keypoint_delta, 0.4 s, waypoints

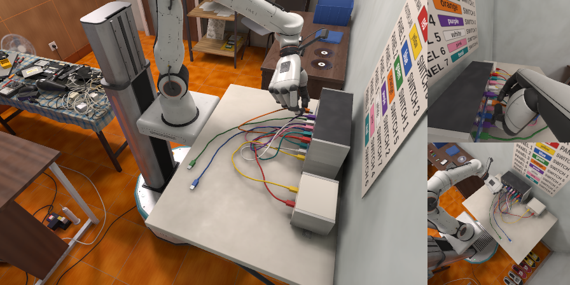R 282 580 676, 39 86 -31, -55 -5 -84, 0, tips 24 52 154, 26 81 156, 9 64 89, -14 61 79, -31 60 72. Base. Camera 698, -4 73 68, 100 5 0

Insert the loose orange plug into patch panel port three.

R503499500498501499497500499t502513493i502489495m500500500r500500499l501500500 B500500500
